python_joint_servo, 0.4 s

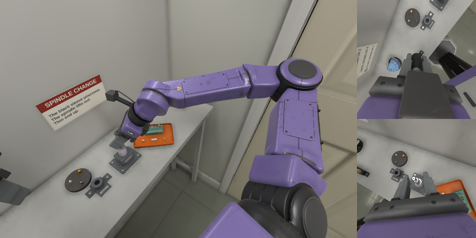R joints -48 116 -126 127 85 49 0, 491 -136 120, 43 49 -76, 73 -68 -2, 36. L joints 150 36 62 114 104 92 161, 407 88 228, 15 -9 -98, -82 -57 -8, 27. Torso joints 613. Base. Camera 111 -55 533, 54 -48 -69, -67 -75 0
right.servo_j([-0.841, 2.019, -2.193, 2.212, 1.488, 0.860, -0.006])
right.gripper.move(0.036)
left.servo_j([2.624, 0.631, 1.080, 1.981, 1.817, 1.606, 2.814])
left.gripper.move(0.027)
torso.move(0.613)
base.move(0.000, 0.000, 0.000)

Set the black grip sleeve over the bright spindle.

right.servo_j([-0.752, 1.910, -2.182, 2.260, 1.510, 0.976, -0.088])
left.servo_j([2.568, 0.494, 1.113, 1.866, 1.842, 1.600, 2.832])
left.gripper.move(0.000)
